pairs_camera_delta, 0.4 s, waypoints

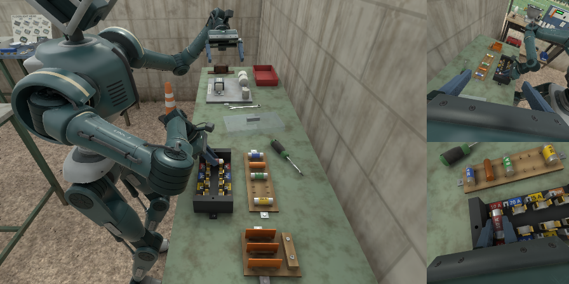R 3 65 871, 60 65 47, -3 60 -80, 20. L 47 -312 892, 11 92 -38, -99 7 -11, 110. Camera 623, -2 -80 -61

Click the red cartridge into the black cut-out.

R: position x=-1 y=-1 z=-1 rotation rx=-0.2 ry=-0.3 rz=+0.4 grip=+15 | L: position x=+0 y=+0 z=+0
